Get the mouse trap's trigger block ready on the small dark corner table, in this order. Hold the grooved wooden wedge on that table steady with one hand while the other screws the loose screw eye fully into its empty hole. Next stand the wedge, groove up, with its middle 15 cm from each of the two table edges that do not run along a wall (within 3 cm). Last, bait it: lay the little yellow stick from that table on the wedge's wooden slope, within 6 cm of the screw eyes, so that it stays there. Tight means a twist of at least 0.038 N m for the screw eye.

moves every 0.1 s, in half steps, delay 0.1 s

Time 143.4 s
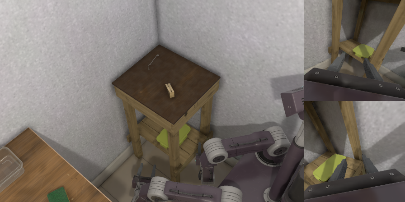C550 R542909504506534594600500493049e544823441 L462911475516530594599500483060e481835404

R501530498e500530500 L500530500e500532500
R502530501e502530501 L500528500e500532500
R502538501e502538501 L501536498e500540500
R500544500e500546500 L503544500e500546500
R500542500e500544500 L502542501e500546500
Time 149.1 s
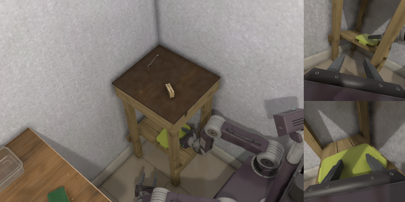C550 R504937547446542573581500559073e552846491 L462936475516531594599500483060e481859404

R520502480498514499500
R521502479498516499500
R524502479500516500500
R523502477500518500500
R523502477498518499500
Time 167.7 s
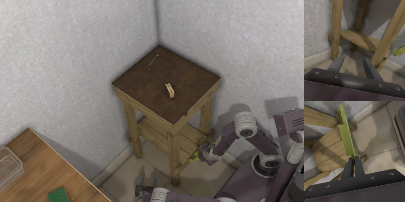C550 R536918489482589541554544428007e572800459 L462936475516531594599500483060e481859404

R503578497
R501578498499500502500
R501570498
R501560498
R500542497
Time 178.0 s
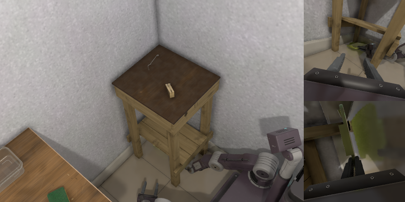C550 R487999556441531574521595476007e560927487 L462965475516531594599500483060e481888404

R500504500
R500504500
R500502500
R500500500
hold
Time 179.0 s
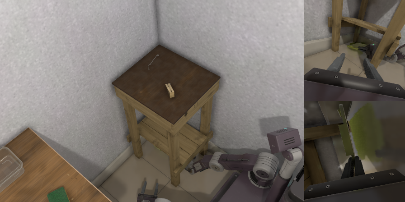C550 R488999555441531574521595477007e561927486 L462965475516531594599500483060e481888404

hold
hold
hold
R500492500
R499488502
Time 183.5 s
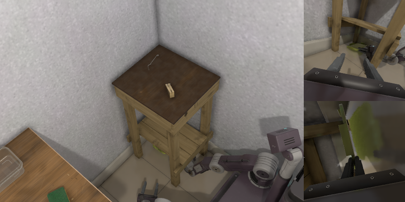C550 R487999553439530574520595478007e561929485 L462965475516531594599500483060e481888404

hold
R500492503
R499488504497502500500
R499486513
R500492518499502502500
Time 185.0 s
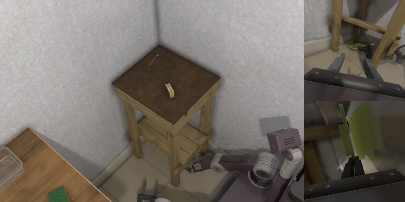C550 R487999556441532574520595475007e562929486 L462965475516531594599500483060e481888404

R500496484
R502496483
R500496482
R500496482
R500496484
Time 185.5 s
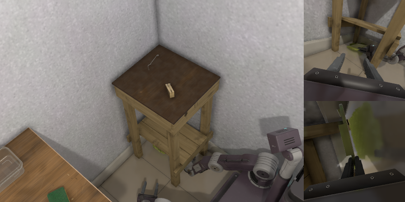C550 R487999552441532574520595475007e559926485 L462965475516531594599500483060e481888404

R501496490
hold
hold
R500498500
hold
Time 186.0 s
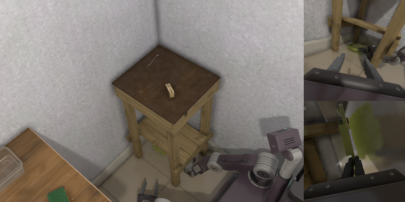C550 R487999550441532574520595475007e558925484 L462965475516531594599500483060e481888404

hold
R500494500
R502488501502502501500
R502490510
R501494520
R503500524502502501500
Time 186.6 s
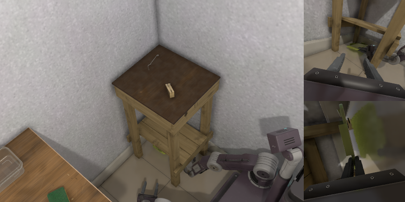C550 R487999551441531575519595475007e557924485 L462965475516531594599500483060e481888404

R502500523
R502500515503500500500
R501498511
R503500505
hold
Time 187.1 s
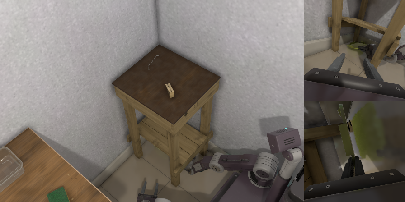C550 R487999556442530575519595477007e561928486 L462965475516531594599500483060e481888404

R500498500
hold
hold
hold
R504498493496506507500
R509500487492510512500
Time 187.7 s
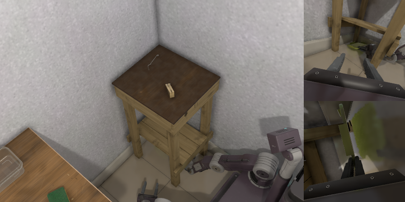C550 R487999556442530575519595477007e561929486 L462965475516531594599500483060e481888404

R509500487494508510500
R505496491
R505498488499502502500
R507498482
R507498480
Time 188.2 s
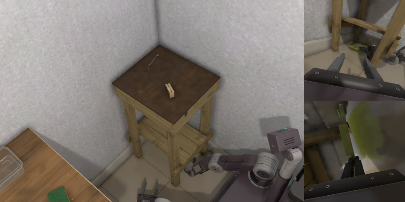C550 R489999552444529577511595472007e558926484 L462965475516531594599500483060e481888404

R507496480
R508496478497502500500
R508494478
R509496481
R507496480
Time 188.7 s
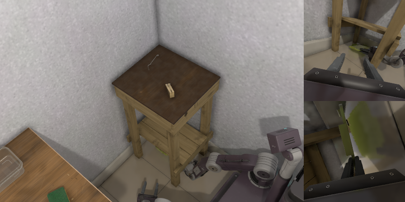C550 R491999547445530578511595471007e555922483 L462965475516531594599500483060e481888404

R507498480
R507498480500502500500
R509496481
R509496481
R506498487499500502500
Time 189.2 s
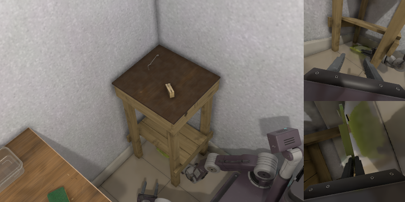C550 R493999541445531578511595471007e552918480 L462965475516531594599500483060e481888404

R502498491
R501498496
hold
hold
hold
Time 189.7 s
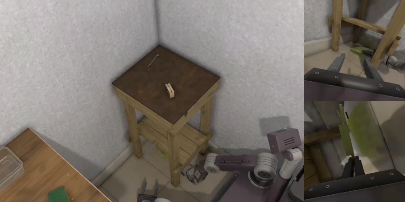C550 R494999540445531578511595470007e552918479 L462965475516531594599500483060e481888404

hold
hold
R500492500501500498500
R500488503
R501490511501498496500
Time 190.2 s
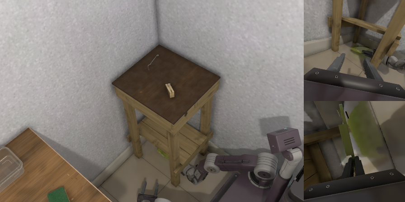C550 R494998540445531578511595470007e552918479 L462965475516531594599500483060e481888404

R503496521502498494500
R503500524502496494500
R505502525501498496500
R503502518500498497500
R502500513
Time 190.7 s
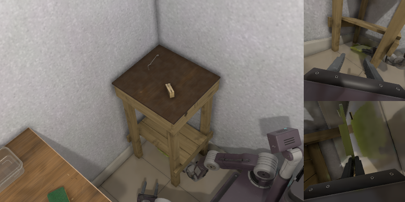C550 R495998545445532577516595472007e553916483 L462965475516531594599500483060e481888404

R500498506501498498500
hold
R500498500
hold
hold
R506498490
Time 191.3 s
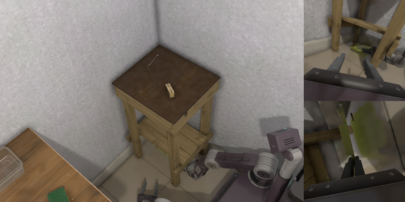C550 R495998546445533577517594472007e553916484 L462965475516531594599500483060e481888404

R511496478498500499500
R519494463
R525492453497500497500
R528492447496500499500
R526494446496498499500
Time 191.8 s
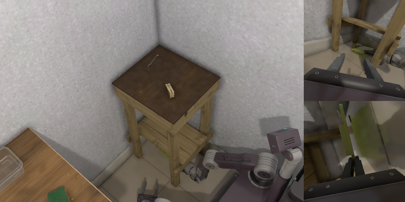C550 R499997538445535576519594470007e550912482 L462965475516531594599500483060e481888404

R528494447497498497500
R527494451
R519496463498500499500
R511496475
hold
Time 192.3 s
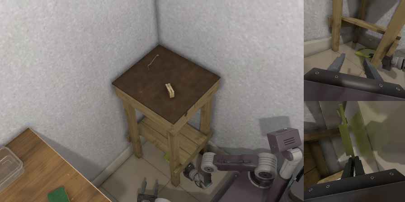C550 R505996525445538574521592468007e546907474 L462965475516531594599500483060e481888404

R503498497
R500498500500500500500
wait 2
R500498506499500504500
R498496514499502510500
R497494524501504517500
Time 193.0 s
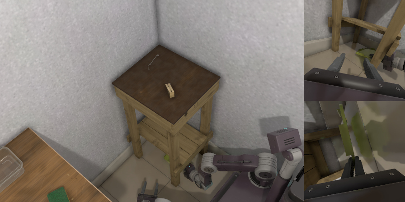C550 R505996525444538574520593468007e546907474 L462965475516531594599500483060e481888404

R495490530502504523500
R497490534500506524500
R500490537499504526500
R505492536500504524500
R507492535500504524500
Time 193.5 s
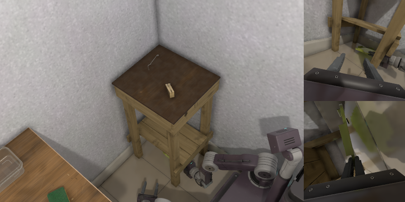C550 R505994534441526577499595467007e551914481 L462965475516531594599500483060e481888404

R506494527500504518500
R505496518501502511500
R503500508500500506500
R503506503
R500506500
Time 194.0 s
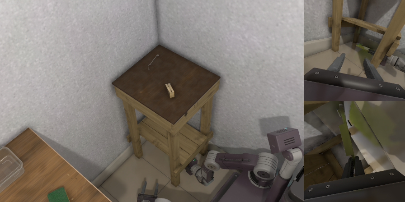C550 R506994539440519578487594468007e554918483 L462965475516531594599500483060e481888404

R500506500
R500502497
R497500495
R495500490
R493500486
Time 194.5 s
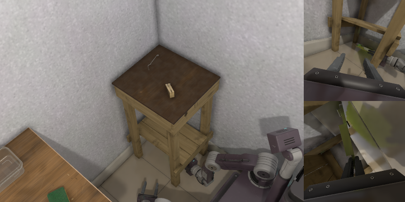C550 R506995539440518578487594468007e554919483 L462965475516531594599500483060e481888404

R492500482500498500500
R489498479
R490498478500496500500
R492498479499496502500
R490498478499494502500
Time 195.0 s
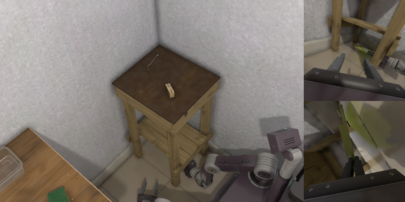C550 R503995534439518577488594468007e552919479 L462965475516531594599500483060e481888404

R491498476
R493500478500494500500
R493500478500494500500
R493498478500492500500
R493498475500492500500
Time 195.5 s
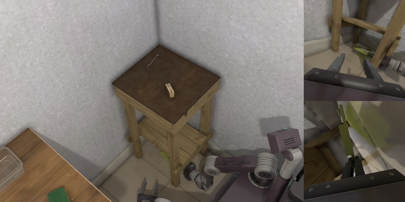C550 R501995529435518574489594467007e551919476 L462965475516531594599500483060e481888404

R493498475500494500500
R494498476500494500500
R494498479499494502500
R495498482499494502500
R496500486
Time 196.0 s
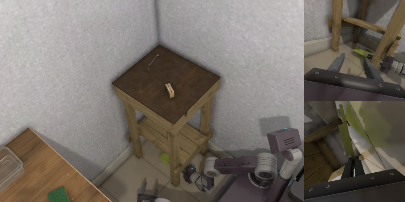C550 R499995522431518570491594466007e551919474 L462965475516531594599500483060e481888404

R497498492500496500500
R500494497
R503488503
R502490510501500496500
R501496514504500490500
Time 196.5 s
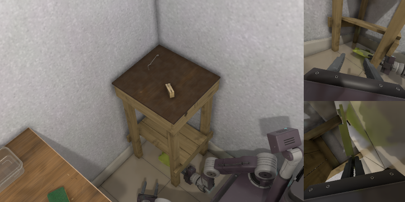C550 R499994521429519568492594466007e550918474 L462965475516531594599500483060e481888404

R499504520505502483500
R499506526506502478500
R499506526504502477500
R499508523504502477500
R497508521504502477500
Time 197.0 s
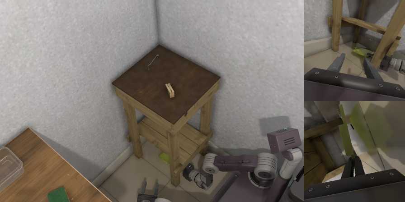C550 R499995526434528570508595470007e549912478 L462965475516531594599500483060e481888404

R497510519506502478500
R497506513505502483500
R499504507502502489500
hold
hold
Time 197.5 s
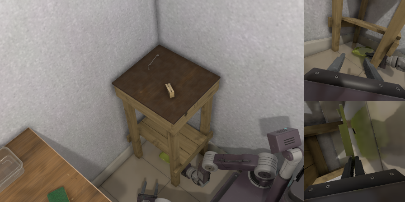C550 R498998530440536572523593472007e548910478 L462965475516531594599500483060e481888404

hold
R501500498500500500500
R503502497501500498500
R507506492503500497500
R508510488501500496500
R510508485
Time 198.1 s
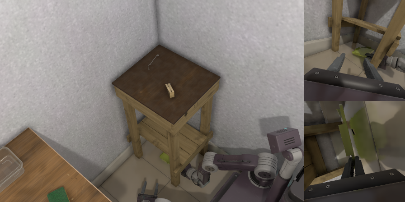C550 R499999529441537572525593473007e548911477 L462965475516531594599500483060e481888404

R512504484500500497500
R514500483500502497500
R514496483497502497500
R514496483497502497500
R513494482
